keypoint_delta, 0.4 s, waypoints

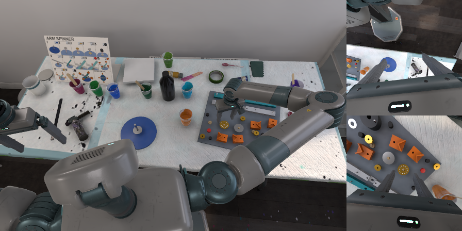R 208 1007 571, -1 100 -1, -97 -1 -24, 64. L -471 613 277, 0 100 0, -98 0 -18, 128. Base. Camera 1098, -6 86 51, 100 7 0

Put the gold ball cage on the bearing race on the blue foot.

R502562501501500500500501501 L500500500500500500500500500 B500500500
